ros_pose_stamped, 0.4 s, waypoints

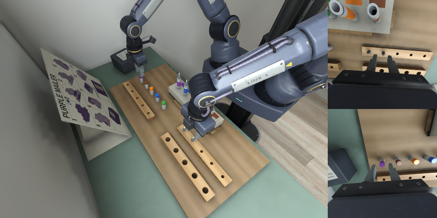R 481 -336 84, 0 0 -100, 6 100 0, 36. L 503 82 89, -1 0 -100, 6 100 0, 30. Camera 742 252 611, -33 -50 -80, -80 59 -4
right_pose: {position: {x: 0.4806, y: -0.3364, z: 0.0842}, orientation: {x: -0.030, y: -1.000, z: 0.000, w: 0.001}}
right_gripper: {position: 0.0361}
left_pose: {position: {x: 0.5035, y: 0.0822, z: 0.0894}, orientation: {x: -0.031, y: -1.000, z: 0.001, w: 0.004}}
left_gripper: {position: 0.0298}

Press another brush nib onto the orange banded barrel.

right_pose: {position: {x: 0.4804, y: -0.3362, z: 0.0840}, orientation: {x: -0.030, y: -1.000, z: -0.002, w: -0.002}}
left_pose: {position: {x: 0.5059, y: 0.0854, z: 0.0854}, orientation: {x: -0.033, y: -0.999, z: -0.001, w: 0.000}}
